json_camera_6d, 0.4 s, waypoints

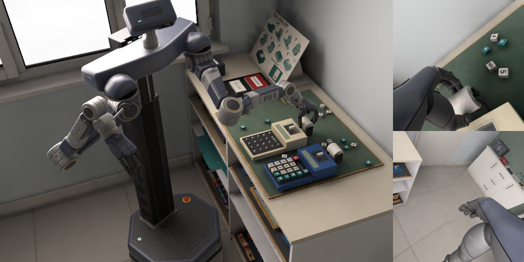R -230 121 1624, 7 78 62, 74 37 -56, 96, tips 15 -12 123, 21 106 124, 4 106 125, -13 107 122, -28 104 102. L 507 -40 2121, 7 78 62, -95 25 -21, 42, tips 15 -16 124, 24 -73 125, 6 -73 126, -10 -43 56, -22 -42 51. Base. Camera 1406, -7 -78 -62
{"right": {"position": [-0.230, 0.121, 1.624], "rotation": [0.672, -0.497, 0.548, 0.736, 0.375, -0.563], "gripper": 0.096, "thumb": [0.015, -0.012, 0.123], "index": [0.021, 0.106, 0.124], "middle": [0.004, 0.106, 0.125], "ring": [-0.013, 0.107, 0.122], "little": [-0.028, 0.104, 0.102]}, "left": {"position": [0.507, -0.040, 2.121], "rotation": [0.319, 0.571, -0.756, -0.945, 0.249, -0.211], "gripper": 0.042, "thumb": [0.015, -0.016, 0.124], "index": [0.024, -0.073, 0.125], "middle": [0.006, -0.073, 0.126], "ring": [-0.010, -0.043, 0.056], "little": [-0.022, -0.042, 0.051]}, "base": [0.000, 0.000, 0.000]}

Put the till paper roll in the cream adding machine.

{"right": {"position": [-0.230, 0.121, 1.624], "rotation": [0.672, -0.498, 0.548, 0.736, 0.375, -0.564], "gripper": 0.096, "thumb": [0.015, -0.012, 0.123], "index": [0.021, 0.106, 0.124], "middle": [0.004, 0.106, 0.125], "ring": [-0.013, 0.107, 0.122], "little": [-0.028, 0.104, 0.102]}, "left": {"position": [0.507, -0.034, 2.125], "rotation": [0.320, 0.571, -0.756, -0.945, 0.249, -0.212], "gripper": 0.027, "thumb": [0.016, -0.033, 0.121], "index": [0.023, -0.066, 0.123], "middle": [0.006, -0.064, 0.122], "ring": [-0.010, -0.043, 0.056], "little": [-0.021, -0.041, 0.051]}, "base": [0.000, 0.000, 0.000]}
